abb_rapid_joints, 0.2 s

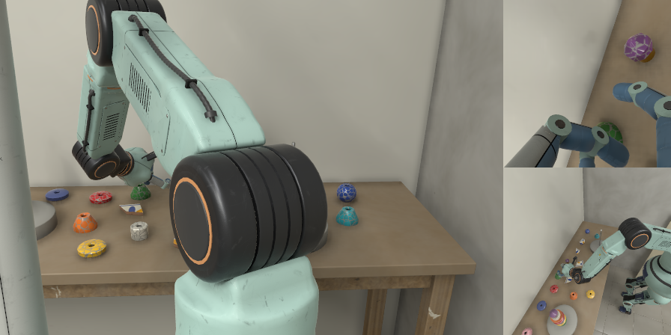R joints -32 56 84 -106 49 -40, 668 234 75, 82 -31 -48, -45 15 -88, 56, tips 0 29 102, 34 20 147, -34 20 147. Torso joints 291. Base. Camera -406 0 514, 93 -1 -37, -1 -100 1
MoveAbsJ [-32.2,56.2,84.1,-105.8,48.9,-39.6], vmax, fine, tool0;
g_MoveTo 55.7;
Set_thumb [0.0,28.8,102.4];
Set_index [34.1,19.6,146.6];
Set_middle [-34.2,19.5,146.6];
Set_torso [290.8];
Set_base [0.0,0.0,0.0];

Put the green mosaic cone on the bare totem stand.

MoveAbsJ [-33.6,57.0,82.6,-104.0,49.6,-40.8], vmax, fine, tool0;
g_MoveTo 55.6;
Set_thumb [0.0,28.8,102.3];
Set_index [34.4,20.2,147.1];
Set_middle [-34.4,20.2,147.1];
